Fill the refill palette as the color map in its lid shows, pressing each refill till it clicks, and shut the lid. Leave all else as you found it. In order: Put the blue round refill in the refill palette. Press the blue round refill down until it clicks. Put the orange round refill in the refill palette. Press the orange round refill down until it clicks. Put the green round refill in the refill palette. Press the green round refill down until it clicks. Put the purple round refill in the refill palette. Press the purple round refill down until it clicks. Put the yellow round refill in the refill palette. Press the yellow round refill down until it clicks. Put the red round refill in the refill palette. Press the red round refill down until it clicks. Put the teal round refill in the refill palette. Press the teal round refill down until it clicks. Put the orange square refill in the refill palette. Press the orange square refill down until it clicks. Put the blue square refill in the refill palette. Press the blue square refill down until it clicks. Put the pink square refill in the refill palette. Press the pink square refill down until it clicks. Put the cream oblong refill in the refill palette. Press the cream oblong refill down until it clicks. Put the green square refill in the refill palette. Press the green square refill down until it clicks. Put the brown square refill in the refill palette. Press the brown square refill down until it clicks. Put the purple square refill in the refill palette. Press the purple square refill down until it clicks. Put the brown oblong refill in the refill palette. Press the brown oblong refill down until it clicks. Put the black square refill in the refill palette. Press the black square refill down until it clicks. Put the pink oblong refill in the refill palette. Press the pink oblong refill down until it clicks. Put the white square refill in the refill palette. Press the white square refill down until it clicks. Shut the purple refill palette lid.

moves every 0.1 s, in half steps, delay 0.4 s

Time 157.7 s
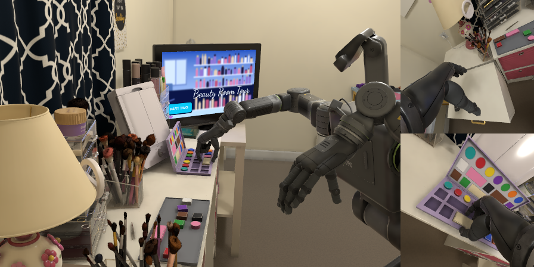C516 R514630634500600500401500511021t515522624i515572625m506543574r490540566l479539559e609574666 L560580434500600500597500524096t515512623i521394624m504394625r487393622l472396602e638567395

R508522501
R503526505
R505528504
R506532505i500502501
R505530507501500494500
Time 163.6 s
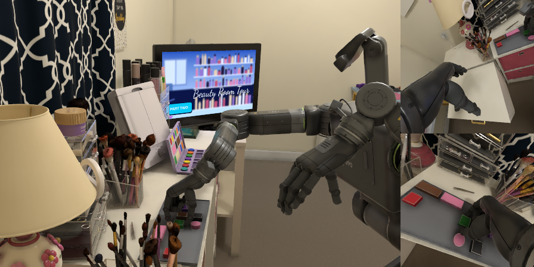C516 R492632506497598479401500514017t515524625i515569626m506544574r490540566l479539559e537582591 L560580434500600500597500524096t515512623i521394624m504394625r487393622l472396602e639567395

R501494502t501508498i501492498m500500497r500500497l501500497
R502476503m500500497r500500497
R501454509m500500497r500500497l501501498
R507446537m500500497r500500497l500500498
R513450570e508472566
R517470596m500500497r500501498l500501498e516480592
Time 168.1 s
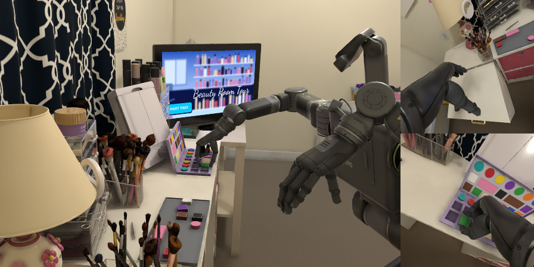C516 R512631620499598479400501509015t515526624i515567626m506545565r490542558l478542552e607573666 L560580434500600500597500524096t515512623i521394624m504394625r487393622l472396602e638567395

Rt500496500i500503500
Ri500503500
Rt500499500i500503500
Rm500499503r500500502l500499502
Rm500499506r500499504l500498503
Rm500500506l500499502
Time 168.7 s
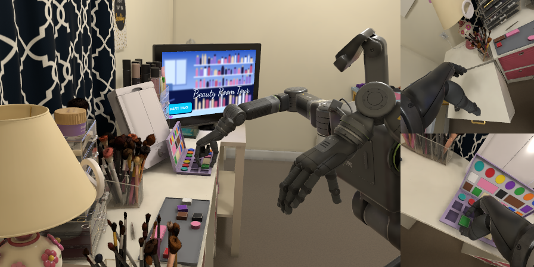C516 R513631620499598479400501509019t515523624i515569626m506545565r490542558l478542552e607573666 L560580434500600500597500524096t515512623i521394624m504394625r487393622l472396602e638567395

Ri500499500m500500506l501498503
Rm500499503r500500502l501499503
Rm500500502l501499503
R503496500m500500501r500500502
R503482500r500500502l500500502
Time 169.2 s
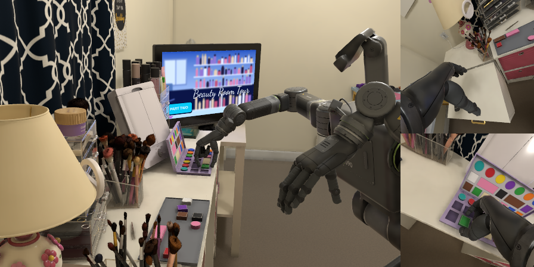C516 R513631620499598479400501509022t515522624i515573626m506544569r490541561l478540555e607573666 L560580434500600500597500524096t515512623i521394624m504394625r487393622l472396602e638567395

R504470499m500500501r500500502
R519476496r500500502
R534492496
R532506497
R520514498
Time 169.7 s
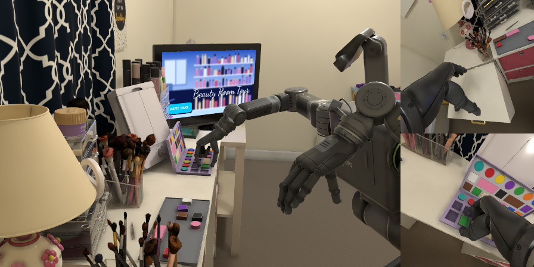C516 R513631620499598479400501509021t515522624i515572626m506543573r490540564l479539558e607573666 L560580434500600500597500524096t515512623i521394624m504394625r487393622l472396602e638567395

R509520499
R504526499
R504528502
R506530501i500501500
R506530501i500502501
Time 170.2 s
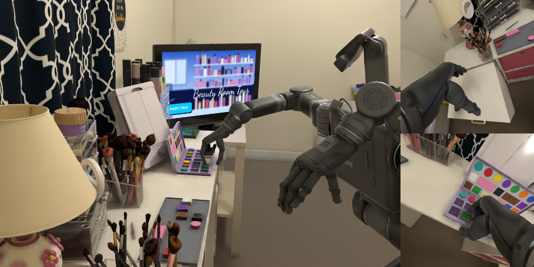C516 R518628620498598479400500509021t515522624i515572626m506543574r490540566l478539560e612572666 L560580434500600500597500524096t515512623i521394624m504394625r487393622l472396602e638567395

hold
hold
R504508499i499503501
R503488498t500502500i499501501
R497464485t500504499i500498500r500500499
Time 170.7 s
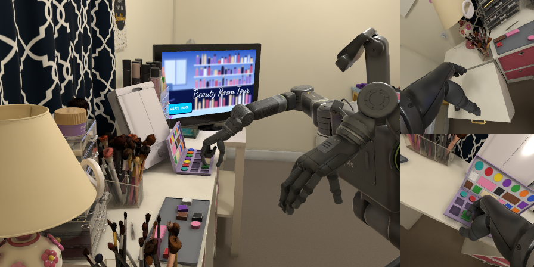C516 R518630620495598479400497509021t515522624i515571624m506543574r490540566l478539560e613572666 L561580434500600500597500524096t515512623i521394624m504394625r487393622l472396602e638567395

R491444467t501508499i501493499m500500497r500500497l501501498
R486454439t500499500i500499500m500501500r500500501l501500500
R480478414500502500500t500497500m500500501r500500501
R475492400l500500501
R476498397t500499500
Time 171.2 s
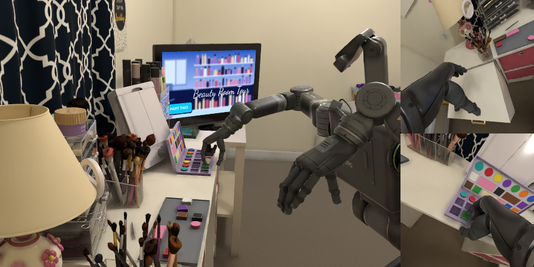C516 R518627619498598479400500509020t515523624i515572625m506543574r490540566l478539560e612572666 L560580434500600500597500524096t515512623i521394624m504394625r487393622l472396602e638567395

R476498397
R476498397e399506459
R476498397
R477496399
R478500400500502500500
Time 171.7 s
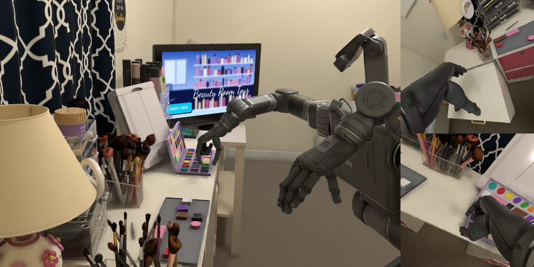C516 R513621597498598479400500510019t515523624i515571625m506543574r490540566l479539559e593575663 L560580434500600500597500524096t515512623i521394624m504394625r487393622l472396602e638567395

R477498399
R477496399e417502422
R477496399e424498417
R477498399e431500414
R477498399e438502407
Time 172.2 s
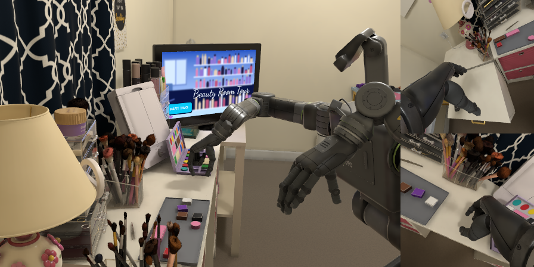C516 R507621569498598480401500510019t515523624i515571625m506543574r490540566l479539560e567577649 L560580434500600500597500524096t515512623i521394624m504394625r487393622l472396602e638567395

R476498401e448502410
R478498400e454502405
R479504405e461506405
R480510414e471506415
R488524445
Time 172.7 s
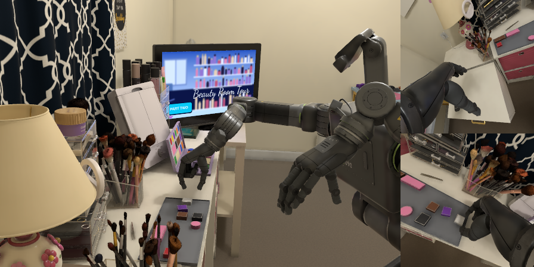C516 R500621542498598480401501511019t515523624i515571625m506543574r490540566l479539560e547577626 L560580434500600500597500524096t515512623i521394624m504394625r487393622l472396602e638567395

R494528475
R499520496
hold
hold
hold
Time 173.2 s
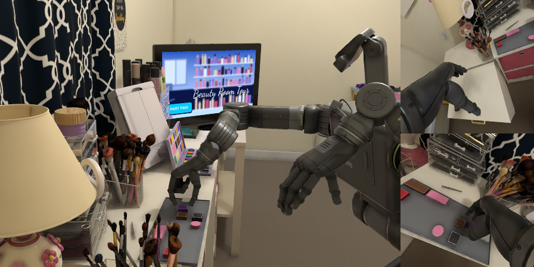C516 R494624519498598480401500511019t515523624i515571625m506543574r490540566l479539560e539578604 L560580433500600500597500524096t515512623i521394624m504394625r487393622l472396602e639567395

hold
hold
R501498504
R502496506
hold
hold
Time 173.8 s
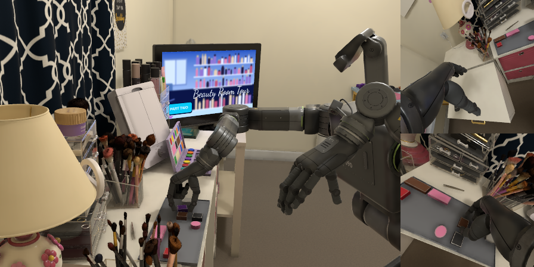C516 R494627518498598480401500511019t515523624i515571625m506543574r490540566l479539560e538580603 L560580434500600500597500524096t515512623i521394624m504394625r487393622l472396602e639567395

hold
R500510503
R500522503
R501524504
R501518502t500502500i500497500
R501510502t500504500i500495500
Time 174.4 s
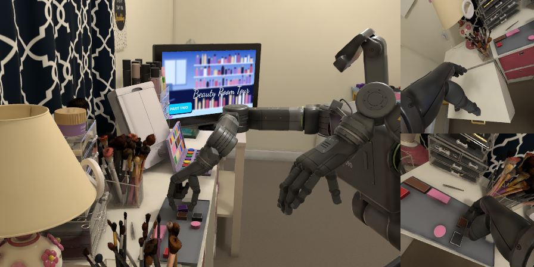C516 R494626518498598479401500511019t515523624i515571625m506543574r490540566l479539560e539580603 L560580434500600500597500524096t515512623i521394624m504394625r487393622l472396602e639567395

Ri500495500
Rt500503501i500495500
Rt500502500i500496499
Rt500506499i501493498m500500497r500500497l500500497
R501500502t500506498l501500497
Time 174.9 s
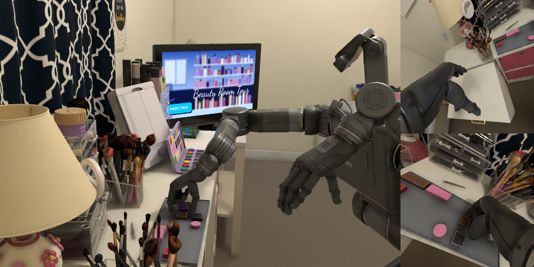C516 R494632518498598479401500511016t515525624i515569626m506543574r490540566l479539560e539583603 L560580434500600500597500524096t515512623i521394624m504394625r487393622l472396602e639567395

Rt501509498i501492498m500500497r500500497
Rm500500497r500500497l501501498
R502488503m500500497l500500498
R502468503m500500497r500500497l500500498
R503450518t500508498m500500497r500501497l500500498
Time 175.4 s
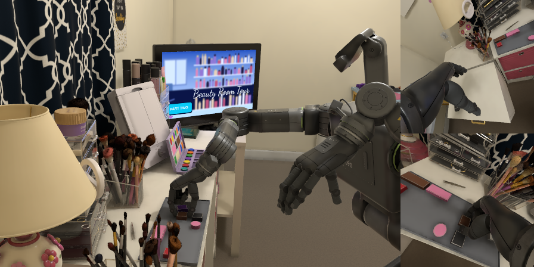C516 R494632518498598479401500511014t515526624i515566625m506543572r490540564l479539557e539583603 L560580434500600500597500524096t515512623i521394624m504394625r487393622l472396602e639567395

R509444543e509468540
R514456571m500501498l500501498
R518476590
R519494602m500501498r500501499l500501499
R521500605
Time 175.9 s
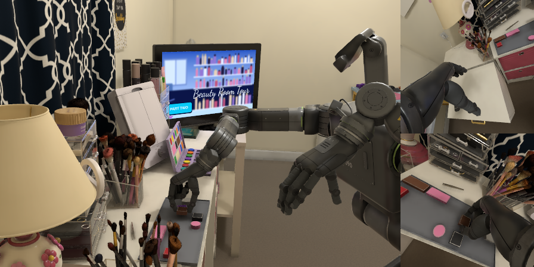C516 R494626519498598479401500511014t515526624i515566625m507543567r490540559l479540554e539581605 L560580434500600500597500524096t515512623i521394624m504394625r487393622l472396602e639567395

R523500604e555494591
R522498603e563492588
R520498604e568494582
R521498605500498500500
R522500603
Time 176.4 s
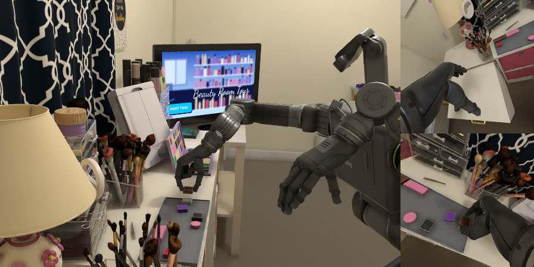C516 R498621540497598479401500511015t515526624i515566625m507545565r490542558l478541552e548578626 L560580434500600500597500524096t515512623i521394624m504394625r487393622l472396602e639567395

R520496604
R522498603
R522498603
R522498603
R522498603
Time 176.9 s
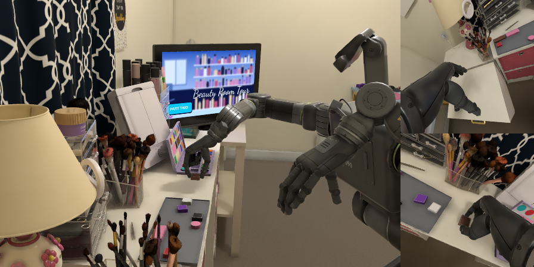C516 R504621570497598479400500510015t515526624i515566625m507545564r490542558l478541552e567577649 L560580434500600500597500524096t515512623i521394624m504394625r487393622l472396602e639567395

R520506596
R516518584
R513530560
R508536529
R504530509502500499500
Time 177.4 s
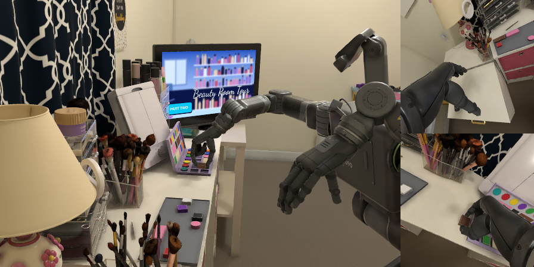C516 R509621598498598479400500510015t515526624i515566625m507545564r490542558l478541552e591575662 L560580434500600500597500524096t515512623i521394624m504394625r487393622l472396602e638567395

hold
R502502499
hold
R502498499
hold
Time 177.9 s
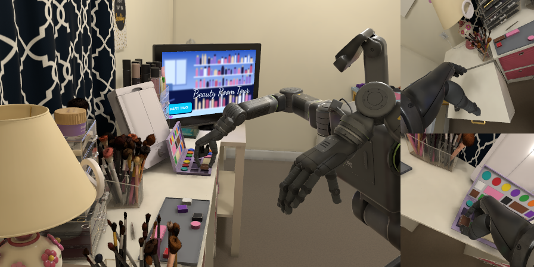C516 R511628611498598479400500510015t515526624i515566625m507545564r490542558l478541552e601574665 L560580434500600500597500524096t515512623i521394624m504394625r487393622l472396602e638567395

hold
R500496497
hold
R500498497
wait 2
R503502500
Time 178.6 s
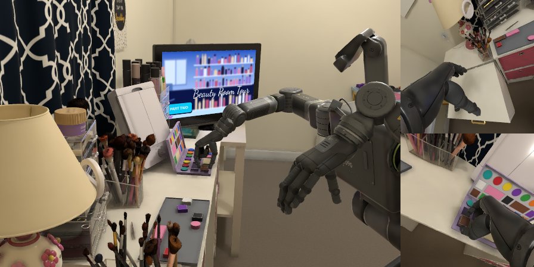C516 R511629611498598480400500510015t515526624i515566625m507545564r490542558l478541552e601574665 L560580434500600500597500524096t515512623i521394624m504394625r487393622l472396602e638567395

R504506499
R504506499
R503504500t501506499i501494499
R500502500t500502500i500498500
R500500500t500499500i500501500
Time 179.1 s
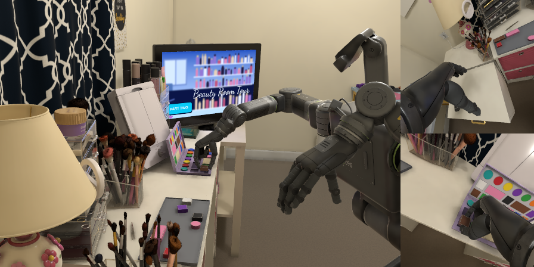C516 R511630611498598480400500510015t515526624i515566625m507545564r490542558l478541552e601574665 L560580434500600500597500524096t515512623i521394624m504394625r487393622l472396602e638567395

Rt500499500i500501500
Rt500498500i500502500
Rt500498500i500502500
Rt500497500i500502500
Rt500498500i500502500m500499504r500500502l500500502
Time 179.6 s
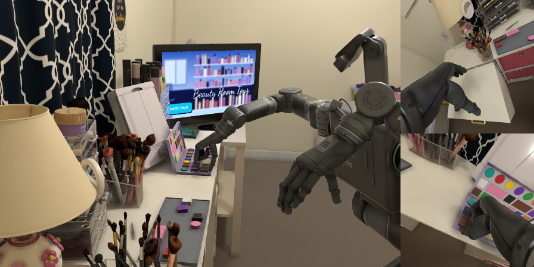C516 R512631611498598480400500510017t515525624i515568626m507545564r490542558l478541552e600574665 L560580434500600500597500524096t515512623i521394624m504394625r487393622l472396602e638567395

Ri500502500m500499507r500500504l501497503
Rm500499507r500499503l501498505
Rm500500505
Rr500500502l500500503
Rm499500502r500500502
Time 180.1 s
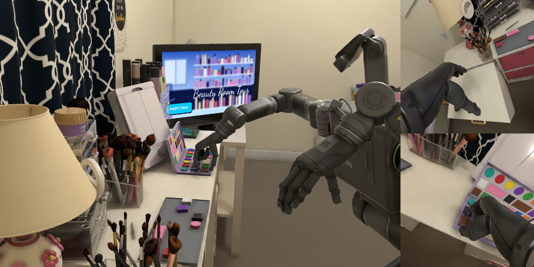C516 R512631611498598480400500510021t515522624i515571626m507544566r490542559l478541553e601574665 L560580434500600500597500524096t515512623i521394624m504394625r487393622l472396602e638567395

Rl500500502
Rm500500501r500500502
R502496499
R502482499r500500502
R504470499r500499501
R520478498r500499501
R537490496
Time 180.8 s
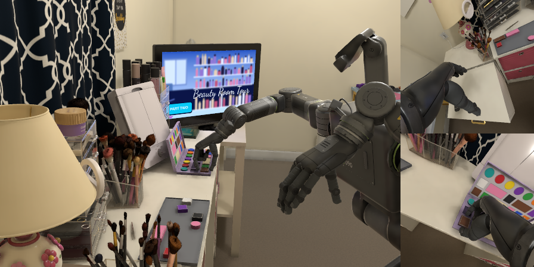C516 R512631611498598480400500510021t515522624i515572626m506543574r490541564l479539559e601574665 L560580434500600500597500524096t515512623i521394624m504394625r487393622l472396602e638567395

R535504497
R520512498
R509522499
R503526500
R504526502
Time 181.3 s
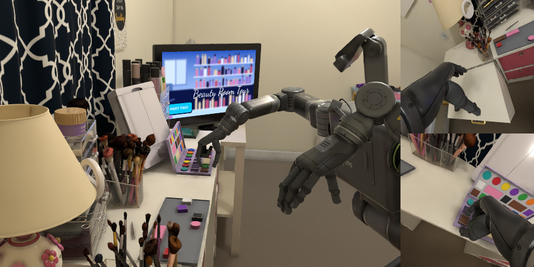C516 R515627610498598480400500510021t515522624i515572626m506543574r490540566l479539559e604573665 L560580434500600500597500524096t515512623i521394624m504394625r487393622l472396602e638567395

R507530503
R506530501
Ri499502501
R504528502499500491500
hold
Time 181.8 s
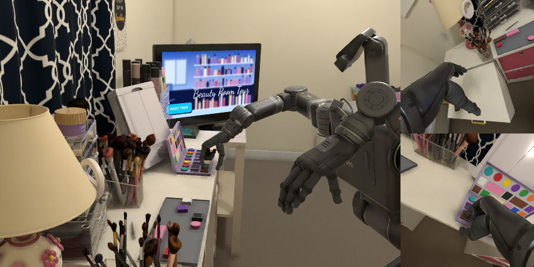C516 R518630610496598480400498510021t515522624i515571625m506543574r490540566l479539559e606572666 L560580434500600500597500524096t515512623i521394624m504394625r487393622l472396602e638567395

Ri499503501
R506526501
R506508501e496512501
R503486498i499503501e497510500
R495462486
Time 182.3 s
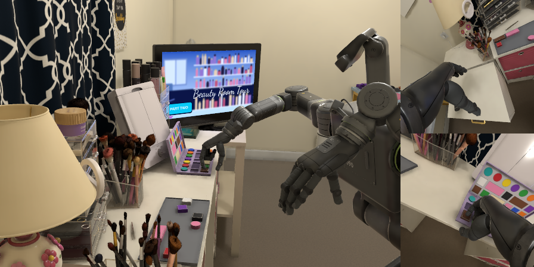C516 R517630610495598479401496510021t515522624i515570625m506543574r490540566l479539559e606572666 L561580434500600500597500524096t515512623i521394624m504394625r487393622l472396602e638567395

R490444468500498497500i500499500
R482454437504494499500
R475478410507492500500i501498500
R468494397507490500500
R469498394510488500500
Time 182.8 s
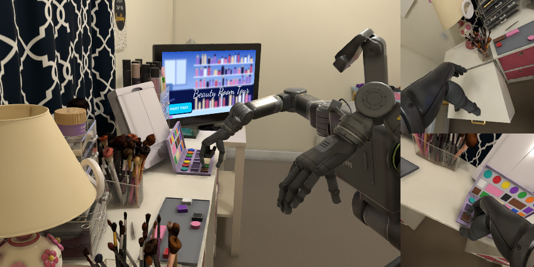C516 R518627609498598479400500510022t515522624i514574626m506543574r490540566l479539559e606574666 L560580434500600500597500524096t515512623i521394624m504394625r487393622l472396602e638567395

R470498396510488500500
R470496396510488500500e396502437
R471498398510488500500e401496426
R471496398511488502500
R471500398511488502500
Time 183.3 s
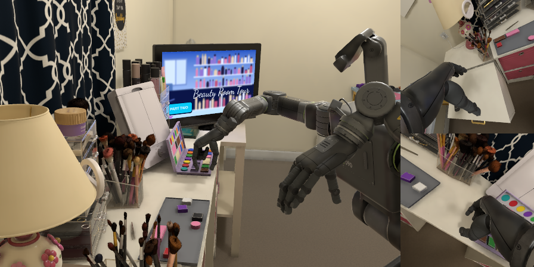C516 R510621584500599486400500501021t515521624i515572626m506543574r490540566l479539559e582576658 L560580434500600500597500524096t515512623i521394624m504394625r487393622l472396602e638567395

R470498396508488501500
R470498396508488501500e431496407
R471498398507490503500e440492405
R472502402
R476510414
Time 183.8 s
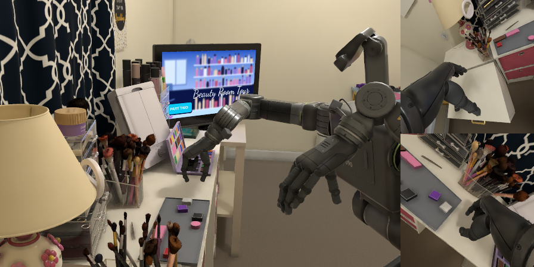C516 R502621556501600496401500489021t515521624i515572626m506543574r490540566l479539559e556576638 L560580434500600500597500524096t515512623i521394624m504394625r487393622l472396602e639567395

R484522443500500500500
R493530473
R498522494
hold
hold
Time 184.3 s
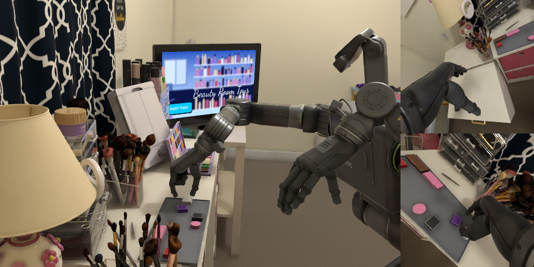C516 R495622533500600500401500484021t515521624i515572626m506543574r490540566l479539559e541576614 L560580434500600500597500524096t515512623i521394624m504394625r487393622l472396602e638567395

hold
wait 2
R502500503
R503500505
hold
hold
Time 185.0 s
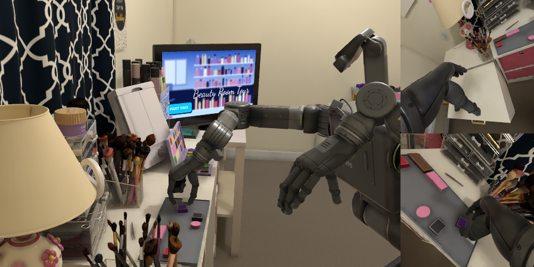C516 R494626529500600500401500484021t515521624i515572626m506543574r490540566l479539559e540579610 L560580434500600500597500524096t515512623i521394624m504394625r487393622l472396602e639567395

R501498502
hold
R500504503
R500514503
R500522503
R501520502
R501512502t500505500i500494500
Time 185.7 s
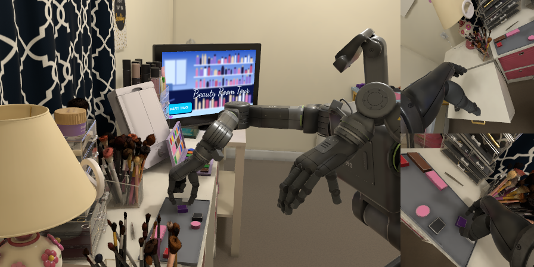C516 R494627529500600500401500484021t515521624i515572626m506543574r490540566l479539559e540579610 L560580434500600500597500524096t515512623i521394624m504394625r487393622l472396602e639567395

R501506502
Rt500505500i500493500
Rt500501500i500498500
Rt500504499i500494498m500500499
Rt501507498i501491497m500500497r500500497l501500497
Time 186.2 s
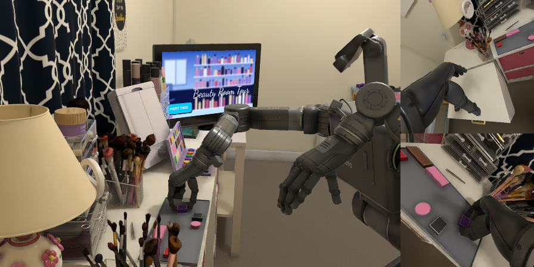C516 R493631529500600500401500484020t515522624i515571626m506543574r490540566l479539559e540581610 L560580434500600500597500524096t515512623i521394624m504394625r487393622l472396602e639567395

Ri501492498
R501486502t501509498m500500497r500500497
R502464503m500500497r500500497l500500497e500478503
R503448522i501492498m500500497e506470518
R507446554t500508499m500500497r500500497e518474549
R510460583500502500500m500500497l500501498e529484568
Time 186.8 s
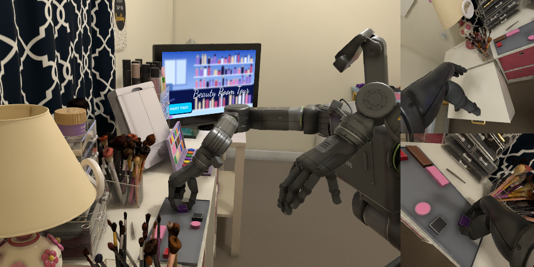C516 R493632529500600500401500484015t515525624i515566625m507543571r490540563l479539557e541581610 L560580434500600500597500524096t515512623i521394624m504394625r487393622l472396602e639567395

R510480603500504500500e540494584
R511494612500506500500m500501498r499501499e551498589
R512500614499506498500e558500589
R512498614499508498500r500501499l500501499e564498582
R512500614500508500500
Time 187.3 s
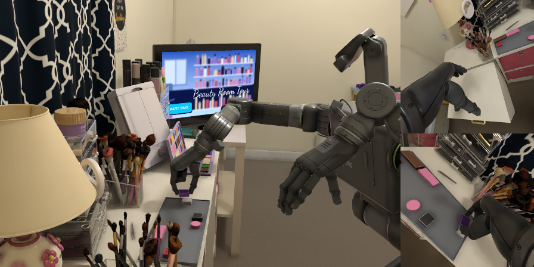C516 R495621539500600500401500485015t515525624i515566625m507544567r491540559l479539554e544576619 L560580434500600500597500524096t515512623i521394624m504394625r487393622l472396602e639567395

R514496613500508500500
R514500613502508499500r500501499
R512498614502508499500
R511498612500508500500
R513498611500508500500
